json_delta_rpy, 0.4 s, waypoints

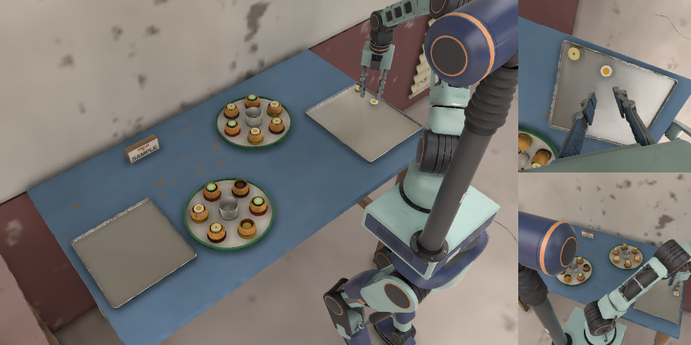R 479 -291 88, -1 0 -100, -83 -55 0, 40. Base. Camera -358 866 1217, 52 -41 -75, -63 -78 -1

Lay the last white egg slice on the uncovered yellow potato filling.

{"arm": {"position": {"x": 8.6, "y": -42.9, "z": -24.3}, "rotation": {"roll": -0.6, "pitch": -0.2, "yaw": -6.5}}, "base": {"forward": 0.0, "left": 0.2, "turn_left": 0.0}}
